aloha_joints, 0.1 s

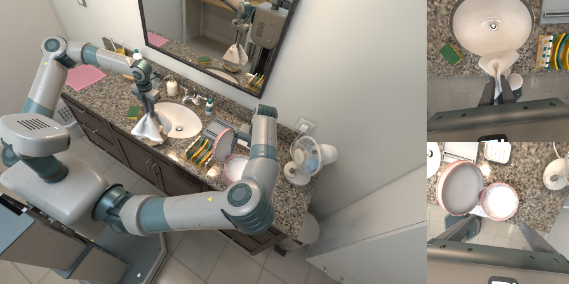R joints -15 129 14 96 127 -83 14, 509 -514 253, 0 0 -100, 0 -100 0, 128. L joints 121 19 -100 101 118 -86 78, 533 25 211, 0 1 -100, 1 -100 -1, 17. Torso joints 621. Base. Camera -23 -524 984, 58 19 -80, 44 -89 10
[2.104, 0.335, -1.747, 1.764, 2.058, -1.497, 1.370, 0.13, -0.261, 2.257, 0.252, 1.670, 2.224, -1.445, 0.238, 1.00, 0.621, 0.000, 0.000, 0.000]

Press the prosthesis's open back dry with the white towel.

[2.033, 0.329, -1.808, 1.836, 1.970, -1.390, 1.422, 0.07, -0.260, 2.257, 0.252, 1.671, 2.224, -1.446, 0.238, 1.00, 0.621, 0.000, 0.000, 0.000]
